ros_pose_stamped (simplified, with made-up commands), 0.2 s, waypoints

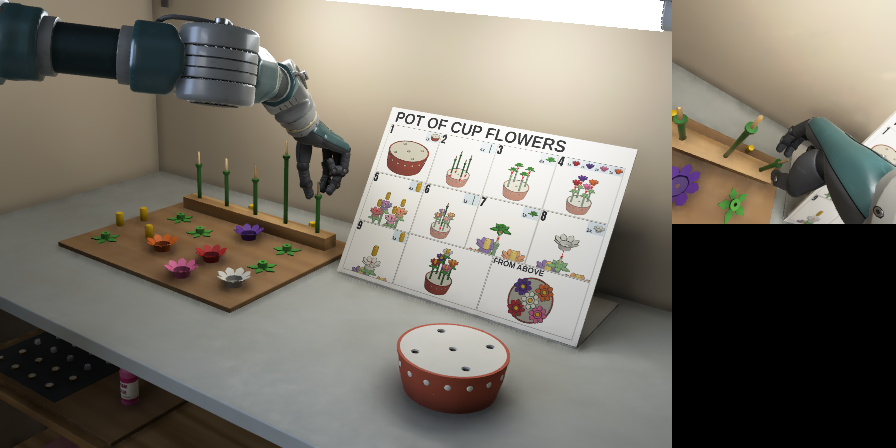R 597 -488 116, 0 0 -100, 89 -45 0, 26, tips 15 26 124, 24 67 125, 6 68 125, -10 40 66, -21 39 60. Base. Camera -699 -898 543, 90 26 -34, 29 -96 3
pose: {position: {x: 0.5967, y: -0.4877, z: 0.1160}, orientation: {x: 0.853, y: 0.522, z: -0.002, w: 0.001}}
gripper: {position: 0.0260}
thumb: {thumb_x: 0.0148, thumb_y: 0.0264, thumb_z: 0.1244}
index: {index_x: 0.0235, index_y: 0.0671, index_z: 0.1252}
middle: {middle_x: 0.0062, middle_y: 0.0676, middle_z: 0.1250}
ring: {ring_x: -0.0098, ring_y: 0.0401, ring_z: 0.0659}
little: {little_x: -0.0214, little_y: 0.0391, little_z: 0.0596}
base: {forward: 0.0000, left: 0.0000, turn_left: 0.000}

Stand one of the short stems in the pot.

pose: {position: {x: 0.5959, y: -0.4879, z: 0.1081}, orientation: {x: 0.853, y: 0.522, z: -0.002, w: -0.002}}
gripper: {position: 0.0190}
thumb: {thumb_x: 0.0148, thumb_y: 0.0314, thumb_z: 0.1244}
index: {index_x: 0.0236, index_y: 0.0631, index_z: 0.1251}
middle: {middle_x: 0.0062, middle_y: 0.0636, middle_z: 0.1250}
ring: {ring_x: -0.0098, ring_y: 0.0406, ring_z: 0.0659}
little: {little_x: -0.0210, little_y: 0.0392, little_z: 0.0587}
base: {forward: -0.0002, left: -0.0006, turn_left: 0.000}
